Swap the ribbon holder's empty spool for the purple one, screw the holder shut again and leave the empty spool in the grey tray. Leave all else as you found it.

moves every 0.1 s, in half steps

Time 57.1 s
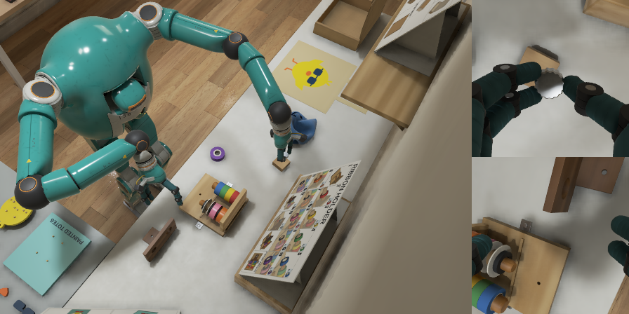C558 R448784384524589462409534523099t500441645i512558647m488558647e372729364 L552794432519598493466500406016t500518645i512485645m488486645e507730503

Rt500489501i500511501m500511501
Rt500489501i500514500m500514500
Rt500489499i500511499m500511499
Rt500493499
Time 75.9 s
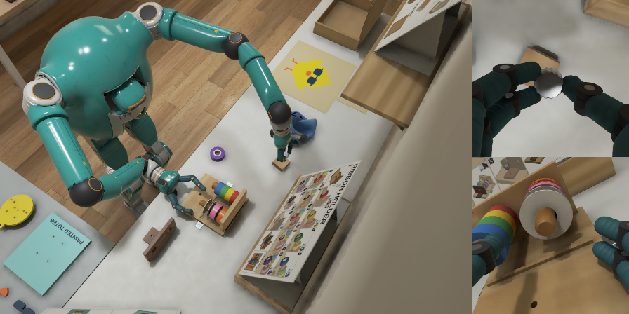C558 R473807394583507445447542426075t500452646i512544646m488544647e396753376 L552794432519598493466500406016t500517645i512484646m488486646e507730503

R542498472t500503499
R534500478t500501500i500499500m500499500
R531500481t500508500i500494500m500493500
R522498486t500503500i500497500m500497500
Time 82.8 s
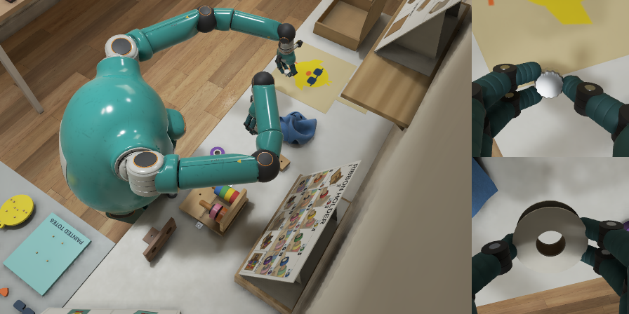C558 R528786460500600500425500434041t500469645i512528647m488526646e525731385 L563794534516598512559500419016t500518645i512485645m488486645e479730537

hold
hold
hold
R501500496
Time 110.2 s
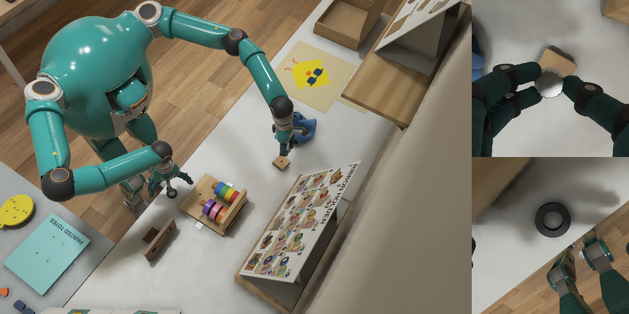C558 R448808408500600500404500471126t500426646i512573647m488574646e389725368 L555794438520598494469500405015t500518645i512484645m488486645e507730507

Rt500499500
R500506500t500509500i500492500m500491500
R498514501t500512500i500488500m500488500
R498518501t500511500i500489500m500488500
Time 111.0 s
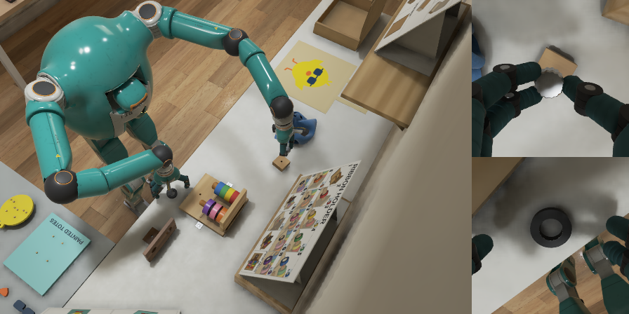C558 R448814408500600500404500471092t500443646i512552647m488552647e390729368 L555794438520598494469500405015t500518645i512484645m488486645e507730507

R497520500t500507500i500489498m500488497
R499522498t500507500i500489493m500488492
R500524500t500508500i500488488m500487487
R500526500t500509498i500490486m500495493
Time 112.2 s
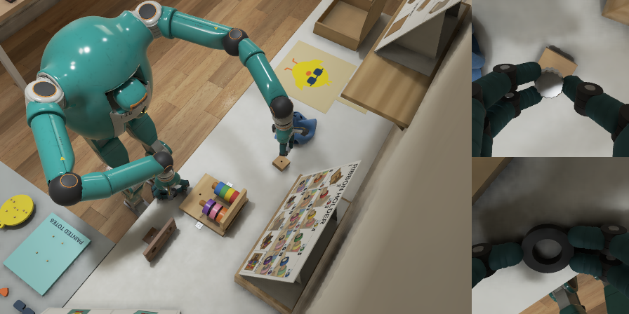C558 R448822408500600500404501471033t500471630i512521631m488522631e391734369 L554793438520598494469500405015t500518645i512484645m488486645e507730507

Rt500497503i500499500m500499500
Rt500500501i500496498m500497498
Rt500504500i500494497m500495497
hold
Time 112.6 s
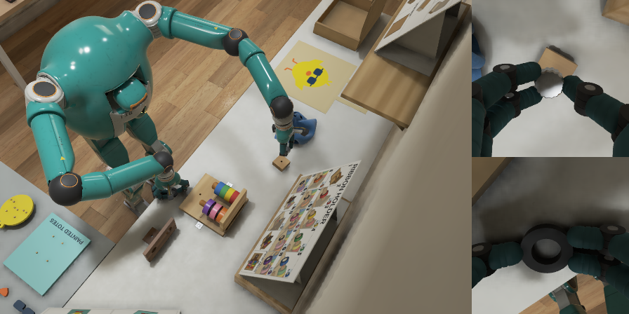C558 R448822408501600500404501471032t500471630i512520630m488521630e391734369 L554794438520598494469500405015t500518645i512484645m488486645e507730507

Rt500508496i500490497m500491498
hold
hold
hold
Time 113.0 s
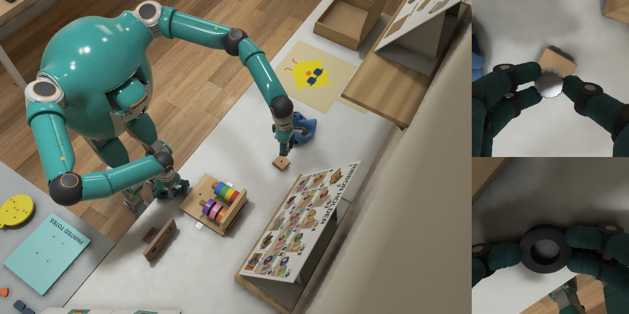C558 R448822408500600500404500471031t500471629i512519631m488519631e391734369 L554793438520598494469500405015t500518645i512484645m488486645e507730507

R500488500
R503472500497500497500
R507456499487498485500
R509452498476496473500
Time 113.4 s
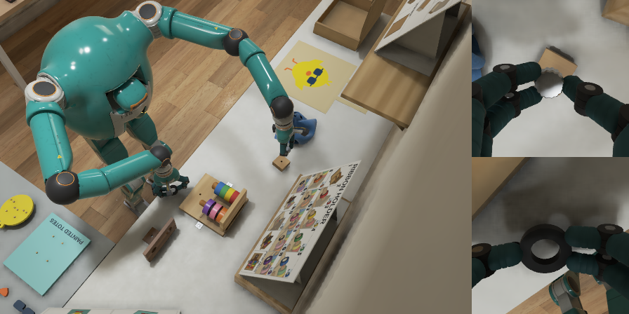C558 R449816408508599494405506470031t500471629i512519631m488519631e390730368 L555793438520598494469500405015t500518645i512484645m488486645e507730507

R510452497469494466500
R512458495465492461500
R518466493464492460500
R521474491463492458500
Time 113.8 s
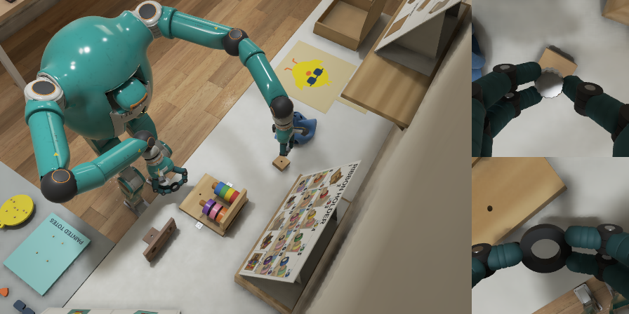C558 R453807406537588470411524461031t500471629i512519631m488519631e389727368 L555793438520598494469500405015t500518645i512484645m488486645e507730507

R522484489463492458500
R525492487463494458500
R529498484463494458500
R530504483463492458500
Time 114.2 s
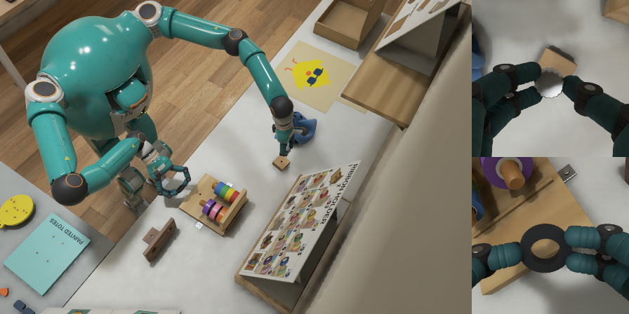C558 R459805402563561452423538448031t500471629i512518631m488519631e392735369 L555794438520598494469500405015t500518645i512484645m488486645e507730507

R532506482462492456500
R532506482462492456500
R532508482463492458500
R532508482464492460500
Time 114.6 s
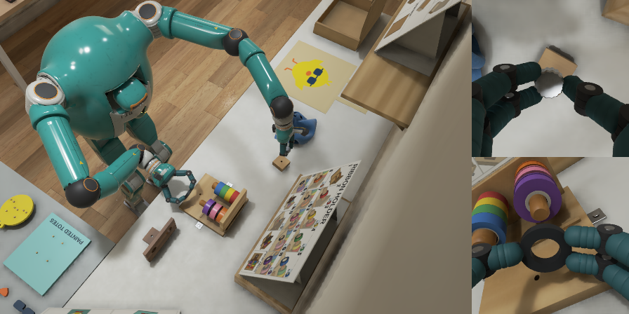C558 R466806397579523444440543433031t500471629i512518631m488519631e396747373 L555793438520598494469500405015t500518645i512484645m488486645e507730507

R532508482472494469500
R529508482482496481500
R518504488
hold
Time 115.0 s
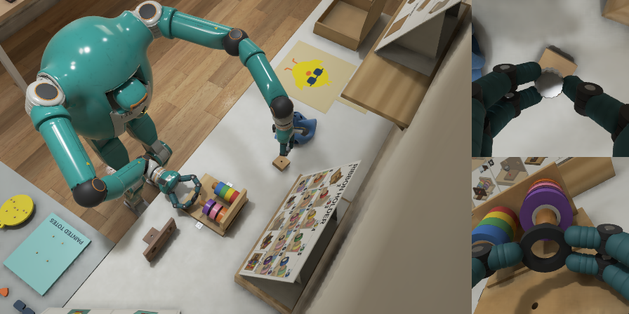C558 R472806394583507444447542426031t500471629i512518631m488519631e398753376 L555793438520598494469500405015t500518645i512484645m488486645e507730507

hold
hold
R511500491499506496500t500507498m500492496
R519500482498512494500
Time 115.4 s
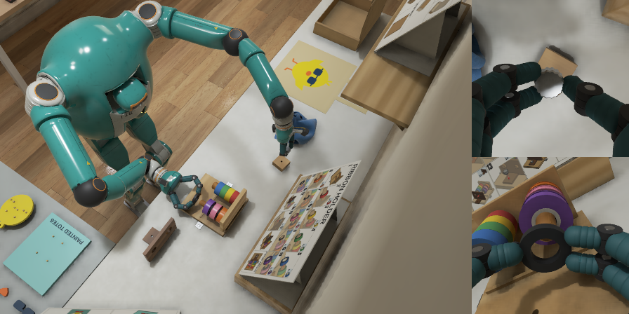C558 R473806393581505442445543428031t500471629i512518631m488519631e399754376 L554794438520598494469500405015t500518645i512484645m488486645e507730507

R522500482497510497500
R520498486
R520500486
R520500483
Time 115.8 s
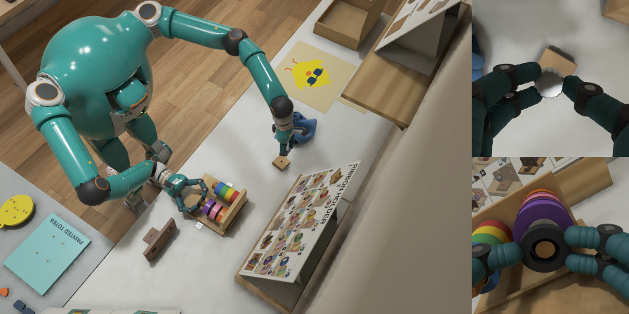C558 R478806390579504439444543429031t500471629i512518631m488519631e400755378 L555794438520598494469500405015t500518645i512484645m488486645e507730507

R523500484
R523500484e510490502
R515500490
hold
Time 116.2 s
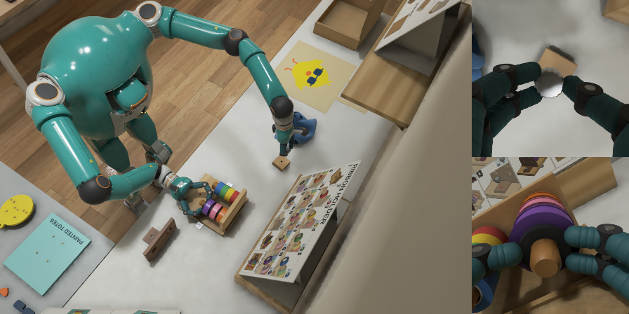C558 R481806387579504439444543429031t500471629i512518631m488519631e402753378 L555794438520598494469500405015t500518645i512484645m488486645e507730507

R500500500
hold
Rt500506499i500493497m500494497
Rt500502500i500498499m500498499
Rt500499500i500501500m500501500
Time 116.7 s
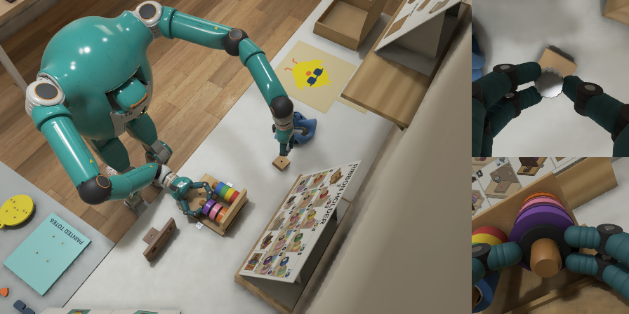C558 R481806387579504439444543429032t500470630i512519631m488519631e402753378 L555794438520598494469500405015t500518645i512484645m488486645e507730507

Rt500498499i500502500m500502500
Rt500497499i500504500m500504500
Rt500496500i500505500m500505500
Rt500493504i500512500m500511500
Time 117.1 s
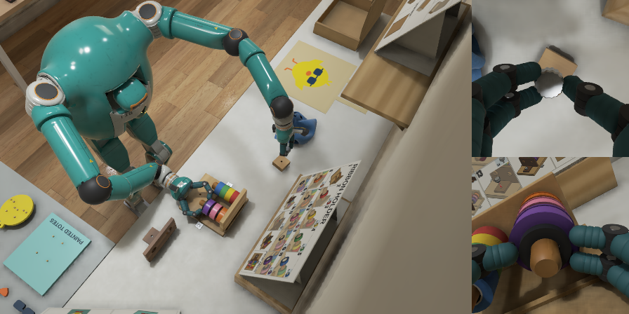C558 R481806387579504439444543429040t500466629i512523631m488524631e402753378 L555794438520598494469500405015t500518645i512484645m488486645e507730507

Rt500498501i500510499
Rt500501500m500507499
Rt500503499
Ri500501500
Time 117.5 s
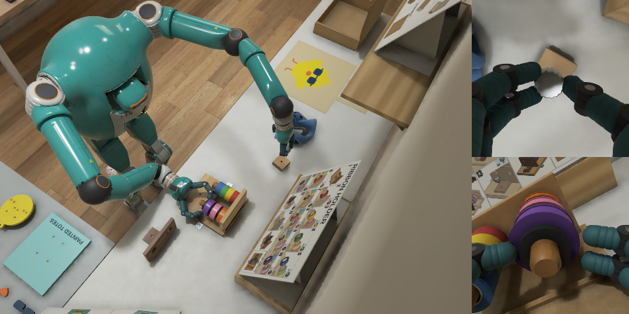C558 R481806387579504439444543429048t500466630i512532631m488532631e402753378 L555794438520598494469500405015t500518645i512484645m488486645e507730507

hold
R497500503
R485500510
R470500520
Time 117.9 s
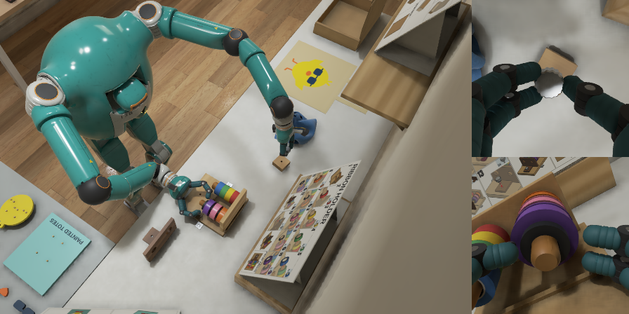C558 R479806388579504439444543429047t500467630i512532631m488532630e402753378 L555794438520598494469500405015t500518645i512484645m488486645e507730507

R457500530
R451500532503502500500t500498503i500505506m500505506
R455488524515508506500t500494510i500509515m500509515
R466474512527516511500t500481515i500517514m500516514
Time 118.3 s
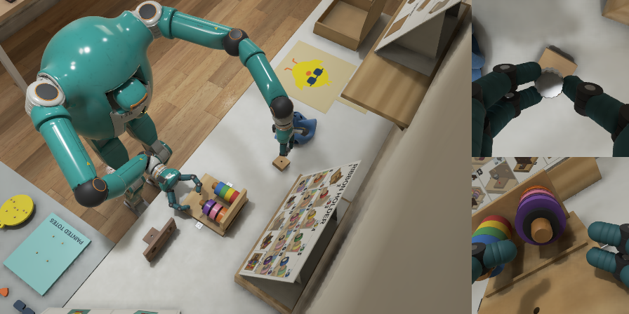C558 R469804394577512437439546435059t500463636i512539640m488539640e399754376 L555794438520598494469500405015t500518645i512484645m488486645e507730507

R476466502538524515500t500482512m500513509
R482462494545526517500i500511504m500511504
R484460490546526519500
R484462490546526519500
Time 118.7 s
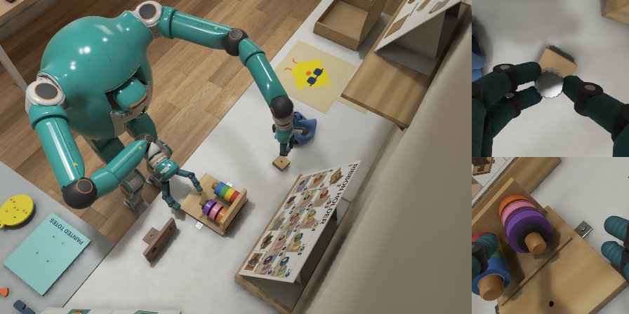C558 R465797393560543433423553465088t500447646i512553647m488552647e394747372 L555794438520598494469500405015t500518645i512484645m488486645e507730507

R483464488546528519500t500499500i500501500
R482464484546528519500t500499500
R478470477546526519500
R476476468546526519500
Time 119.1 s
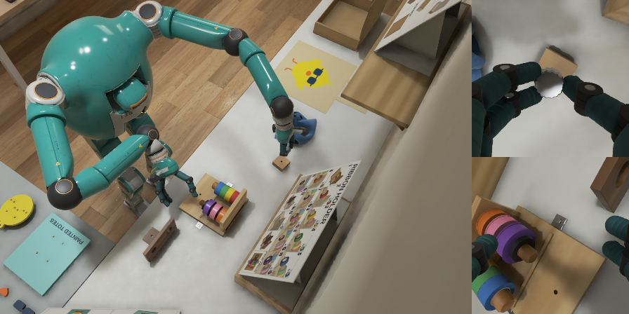C558 R460790389539572443412547500089t500446645i512553647m488553647e388739368 L555794438520598494469500405015t500518645i512484645m488486645e507730507

R473484458546526519500
R470490447546526519500
R464496437546526519500
R460502426546526519500
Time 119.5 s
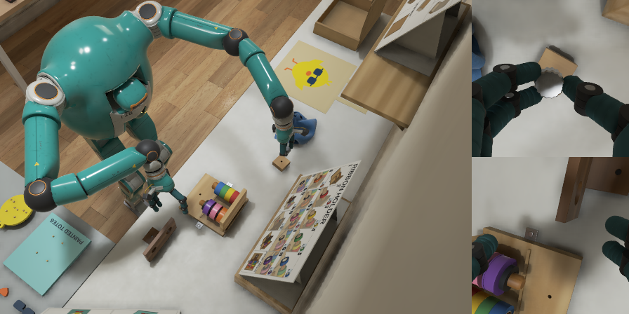C558 R452789377518593467410529532090t500446645i512553647m488553647e376733364 L555794438520598494469500405015t500518645i512485645m488486645e507730507

R459504422548526517500
R460504426545526517500
R466506437538520515500
R475504453529516513500
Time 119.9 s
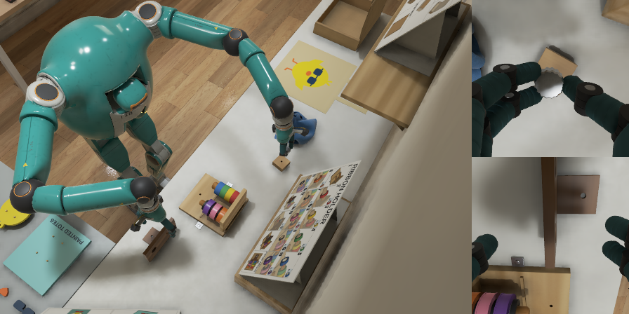C558 R444790363503600496415504553090t500446645i512553647m488553647e368732362 L555794438520598494469500405015t500518645i512485645m488486645e507730507

R485502476516510507500e498494501
hold
R499500498
hold
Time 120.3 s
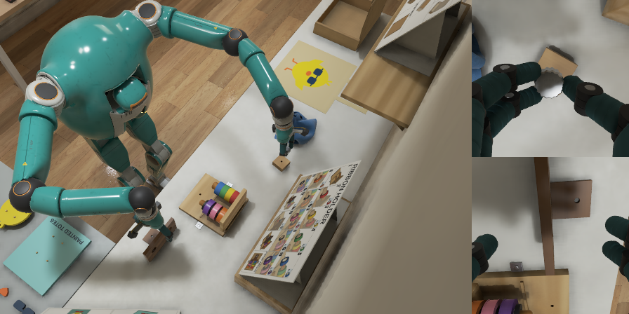C558 R443790361500600501417500555090t500446645i512553647m488553647e368731363 L554794438520598494469500405015t500518645i512485645m488486645e507729507

hold
Rt500496501i500503501m500503501
Rt500490502i500510501m500510501
Rt500486502i500516501m500516501
Rt500484499i500517499m500517499
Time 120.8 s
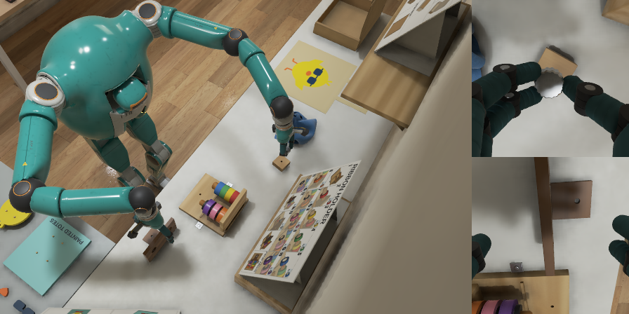C558 R443790361500600500417500555108t500437647i512562648m488562648e368731363 L555794438520598494469500405015t500518645i512485645m488486645e507729507

Rt500488499i500512499m500512499
Rt500493498
hold
hold
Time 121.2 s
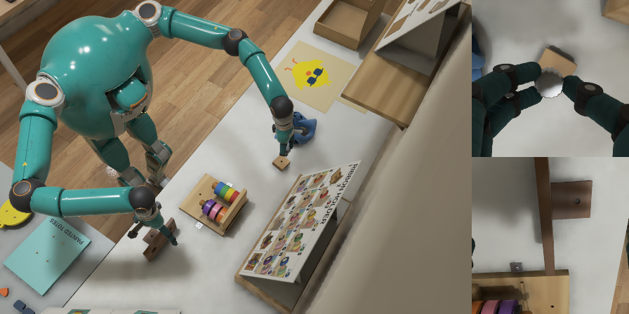C558 R443790361500600500417500555126t500426646i512574647m488574647e368731363 L555794438520598494469500405015t500518645i512485645m488486645e507729507

R502512499t500504500i500496500m500496500
R502524499t500513500i500488500m500488500
R503530500500498500500
R503530500t500510499i500490499m500490499
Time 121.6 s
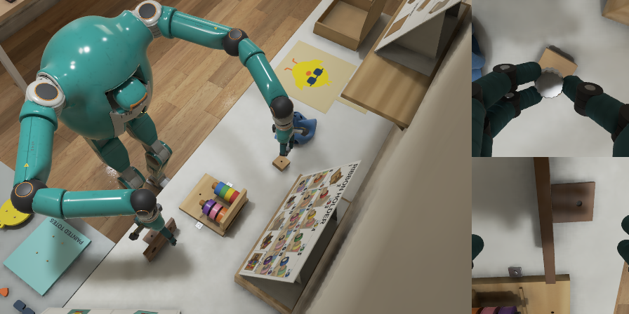C558 R443794361500600500416500555111t500436646i512564647m488564647e368733363 L555794438520598494469500405015t500518645i512485645m488486645e507729507

R502530499498500501500t500506499i500490499m500490499
R500528500t500505500i500489500m500489500
R500526500t500505500i500488500m500488500
R500524500t500506500i500487500m500487500
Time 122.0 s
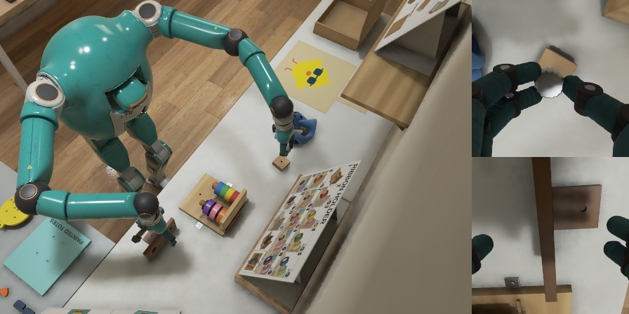C558 R444801361500600500416500555092t500443645i512552647m488552647e369736363 L555794438520598494469500405015t500518645i512485645m488486645e507729507

R500514500t500507500i500488500m500488500
Rt500508500i500488500m500488500
R500500500t500508500i500488500m500488500
Rt500502500i500495500m500495500
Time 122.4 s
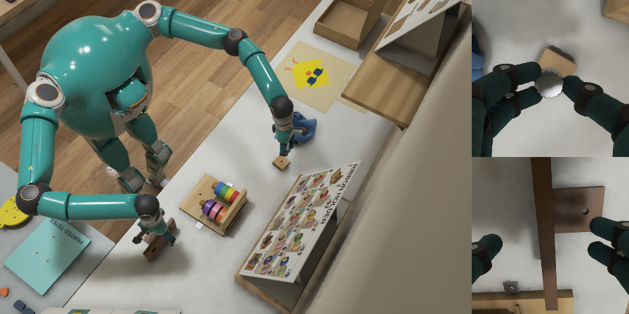C558 R444802361500600500416500555070t500451645i512538647m488538647e369737363 L555794438520598494469500405015t500518645i512485645m488486645e507729507

Rt500502500i500495500m500495500
Rt500503500i500495500m500495500
Rt500505500
Rt500505500i500495500m500495500
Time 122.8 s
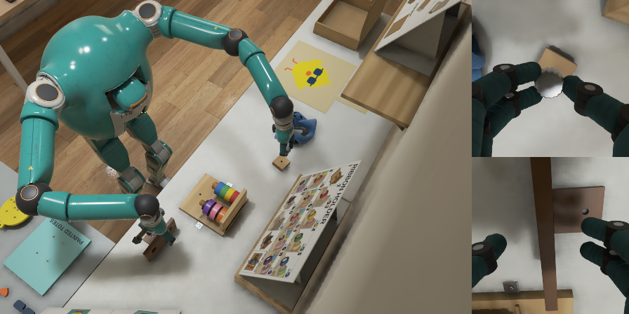C558 R444802361500600500416500555060t500455645i512532647m488532647e369737363 L555794438520598494469500405015t500518645i512485645m488486645e507729507

Rt500505500i500495500m500495500
Rt500505500i500495500m500495500
Rt500505500i500495500m500495500
Rt500505500i500495500m500495500
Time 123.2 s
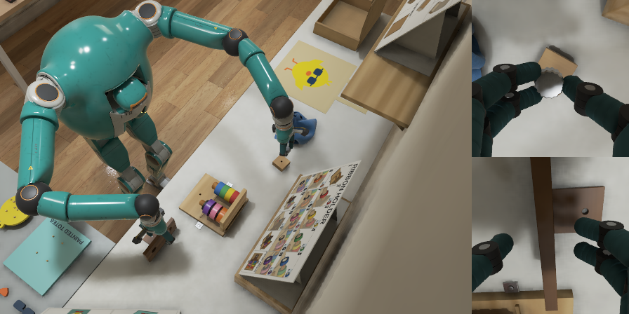C558 R444802361500600500416500555050t500460645i512527647m488527647e369737363 L555794438520598494469500405015t500518645i512485645m488486645e507729507

Rt500505500i500495500m500495500
Rt500505500i500495500m500495500
Rt500505500i500495500m500495500
Rt500505500i500495500m500495500
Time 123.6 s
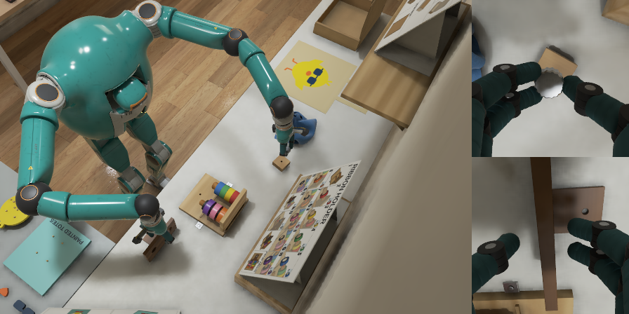C558 R444802361500600500416500555038t500466645i512522647m488522647e369737363 L555794438520598494469500405015t500518645i512485645m488486645e507729507

Rt500505500i500495500m500495500
Rt500505500i500495500m500495500
Rt500505500i500495500m500495500
Rt500505500i500495500m500495500
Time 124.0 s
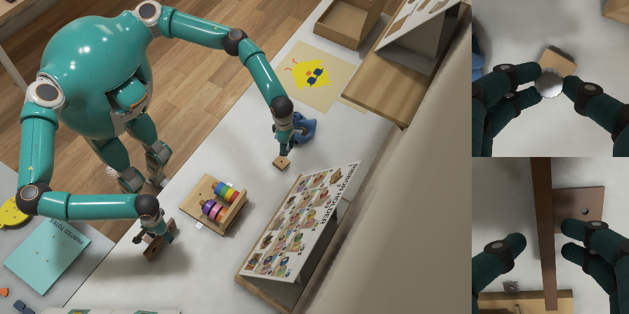C558 R444802361500600500416500555027t500472646i512516647m488516647e369737363 L555794438520598494469500405015t500518645i512485645m488486645e507729507

Rt500505500i500495500m500495500
Rt500505500i500495500m500495500
Rt500505500i500495500m500495500
Rt500505500i500495500m500495500
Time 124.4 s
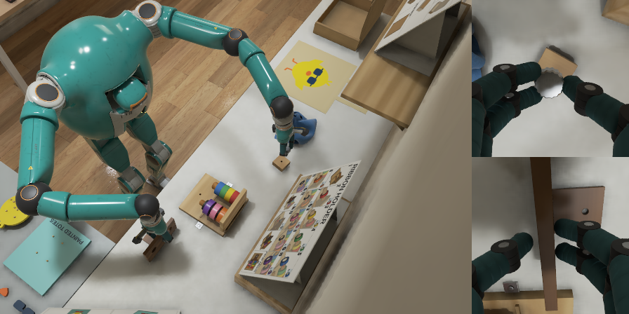C558 R444802361500600500416500555016t500477646i512511647m488511647e369737363 L555794438520598494469500405015t500518645i512485645m488486645e507729507

Rt500505500i500495500m500495500
Rt500505500i500495500m500495500
Rt500502500
Rt500513495i500490495m500490495
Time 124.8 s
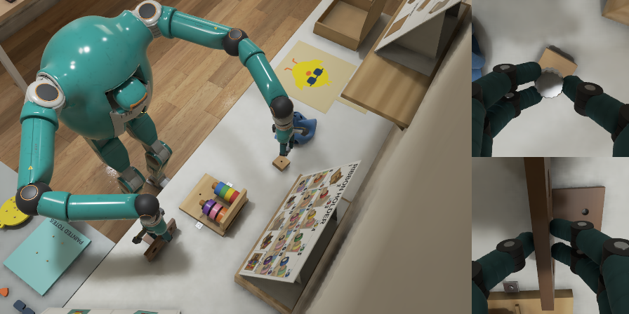C558 R444802361500600500416500555008t500481646i512506647m488506647e369737363 L555794438520598494469500405015t500518645i512485645m488486645e507729507

Rt500527486i500480488m500480488
Rt500536478i500473483m500473483
hold
Rm500473484
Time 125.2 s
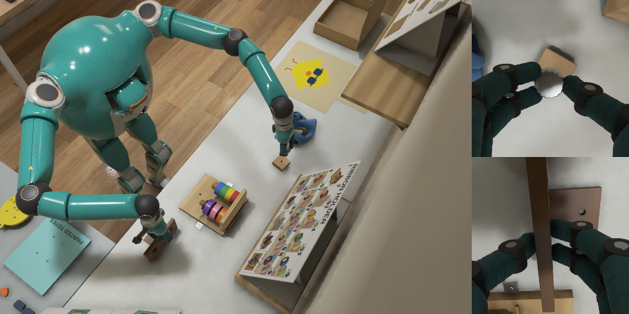C558 R444802361500600500416500555005t500483644i512506646m488506646e369737363 L555794438520598494469500405015t500518645i512485645m488486645e507729507

R500490500i500473484
R500474500
R509460514
R523456538
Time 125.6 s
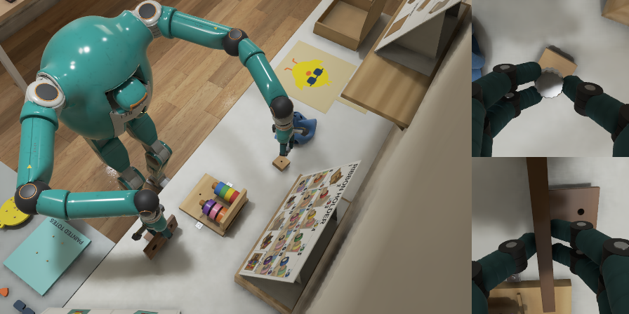C558 R446795364500600500416500555005t500483644i512506646m488506646e371734363 L554793438520598494469500405015t500518645i512485645m488486645e507729507

R541466562
R553484581
R560498588e567504515
R562504589
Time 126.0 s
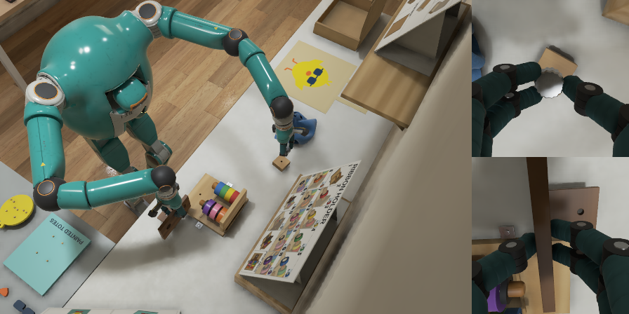C558 R456794380500600500416500555005t500483644i512506646m488506646e381735365 L555794438520598494469500405015t500518645i512485645m488486645e507730507

R562504589
R562504589
R560504585
R556506581
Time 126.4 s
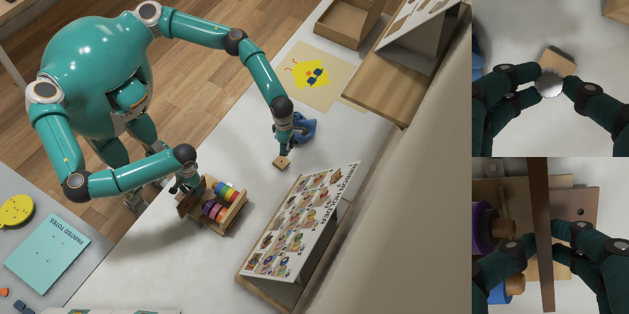C558 R470794399499600500416500555005t500483644i512506646m488506646e398737372 L555794438520598494469500405015t500518645i512485645m488486645e507730507

R548508559500500497500
R537512524
R526510500
hold
